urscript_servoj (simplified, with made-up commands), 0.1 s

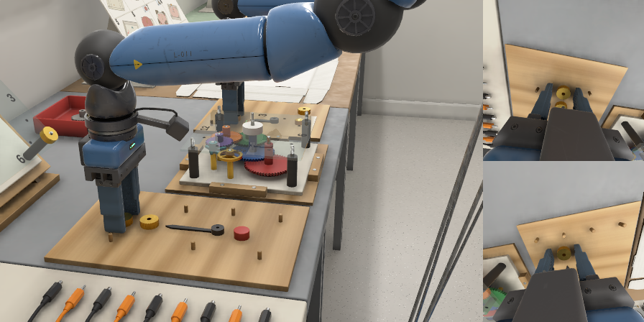R joints 3 14 75 0 -89 -2, 516 -237 21, 0 0 -100, -1 -100 0, 42. L joints -1 24 60 0 -84 1, 572 209 22, 0 0 -100, 0 -100 0, 42. Torso joints 831. Base. Camera 231 913 440, 21 -89 -40, -97 -22 -1
right: servoj([0.0475, 0.2366, 1.3061, -0.0016, -1.5469, -0.0423])
right: rq_move(142)
left: servoj([-0.0133, 0.4166, 1.0413, 0.0018, -1.4596, 0.0104])
left: rq_move(140)
set_torso([0.831])
set_base([0.000, 0.000, 0.0000])

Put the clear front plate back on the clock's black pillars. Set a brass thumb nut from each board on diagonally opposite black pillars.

right: servoj([0.0475, 0.2371, 1.3075, -0.0016, -1.5490, -0.0423])
right: rq_move(250)
left: servoj([-0.0127, 0.4144, 1.0436, 0.0018, -1.4600, 0.0098])
left: rq_move(249)
set_base([0.000, 0.000, -0.0001])
